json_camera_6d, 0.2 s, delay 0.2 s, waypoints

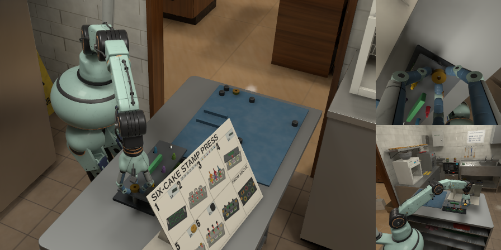R -166 196 1594, -2 80 61, -90 -28 33, 33, tips 0 -24 146, 22 12 146, -20 12 146. Base. Camera 1211, 2 -79 -61
{"arm": {"position": [-0.166, 0.196, 1.594], "rotation": [-0.431, 0.539, -0.724, -0.902, -0.279, 0.329], "gripper": 0.033, "thumb": [0.000, -0.024, 0.146], "index": [0.022, 0.012, 0.146], "middle": [-0.020, 0.012, 0.146]}, "base": [0.000, 0.000, 0.000]}

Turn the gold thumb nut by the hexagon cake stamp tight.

{"arm": {"position": [-0.166, 0.196, 1.594], "rotation": [0.371, 0.570, -0.733, -0.929, 0.208, -0.307], "gripper": 0.035, "thumb": [0.000, -0.026, 0.147], "index": [0.022, 0.013, 0.146], "middle": [-0.022, 0.013, 0.147]}, "base": [0.000, 0.000, 0.000]}
